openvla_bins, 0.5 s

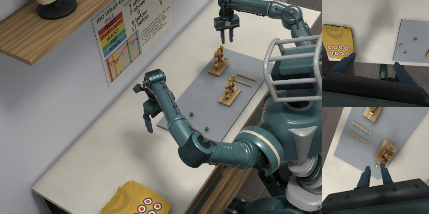R 317 -322 2084, 12 76 64, -98 20 -5, 28. L 1 49 1624, 10 69 72, 68 -58 46, 110. Base. Camera 2289, -10 -69 -72

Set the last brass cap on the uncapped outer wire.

129 116 154 131 178 180 65 128 128 128 128 128 128 255 128 128 128
